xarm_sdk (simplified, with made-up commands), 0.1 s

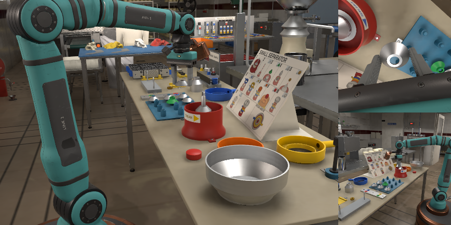R 542 72 158, 0 1 -100, -41 91 1, 57. Camera -234 -986 445, 53 79 -30, 83 -56 -3
arm.set_servo_cartesian([541.5, 71.7, 157.9, 179.6, 0.2, -156.1])
arm.set_gripper_position(441)

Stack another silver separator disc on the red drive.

arm.set_servo_cartesian([535.5, 10.2, 175.4, 180.1, -0.1, -156.1])
arm.set_gripper_position(404)
